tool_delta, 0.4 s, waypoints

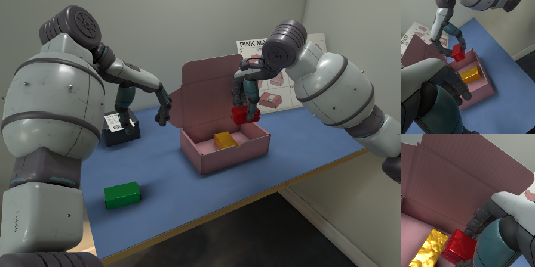R 134 390 741, 0 100 0, -33 0 94, 40, tips 22 25 153, 30 85 155, 5 85 155. L -137 344 584, 0 100 1, -85 0 -53, 61, tips 21 -17 153, 30 -99 155, 6 -99 154. Base. Camera 541, 0 54 84, 100 0 0

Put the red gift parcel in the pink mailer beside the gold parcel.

R620503511500500496485t501517497i500492497m500494498 L500500500500500500501t500500500i500500500m500499500 B500500500
